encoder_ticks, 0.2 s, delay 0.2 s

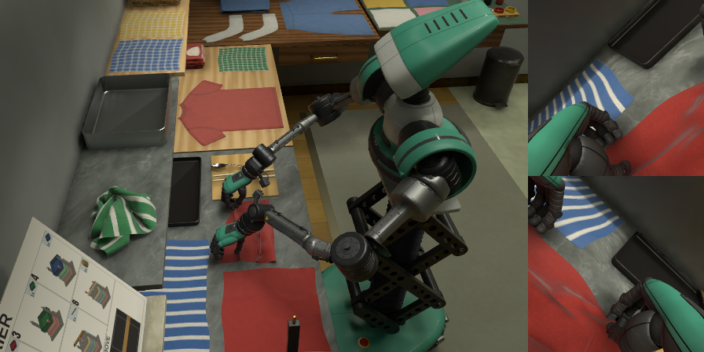R joints 39 35 -54 97 20 -64 47, 549 -114 23, 2 0 -100, 99 11 2, 0, tips 16 43 122, 22 56 125, 4 53 124, -12 50 122, -27 52 109. L joints 65 35 -85 89 33 -54 60, 575 84 24, 0 -1 -100, -99 16 0, 31, tips 15 -24 124, 21 -70 125, 4 -69 125, -13 -71 122, -27 -72 109. Torso joints 287. Base. Camera 544 1078 1210, -6 -75 -66, -100 8 0
2494,2441,1431,3153,2276,1323,2578,0,16,43,122,22,56,125,4,53,124,-12,50,122,-27,52,109,2788,2445,1086,3059,2423,1430,2733,31,15,-24,124,21,-70,125,4,-69,125,-13,-71,122,-27,-72,109,287,0,0,2048

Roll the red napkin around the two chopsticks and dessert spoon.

2495,2442,1431,3152,2277,1324,2577,1,17,52,119,21,48,123,4,53,124,-12,51,122,-27,53,109,2781,2442,1085,3051,2415,1438,2735,31,15,-24,124,21,-69,125,4,-70,125,-13,-71,122,-27,-72,109,287,0,0,2048
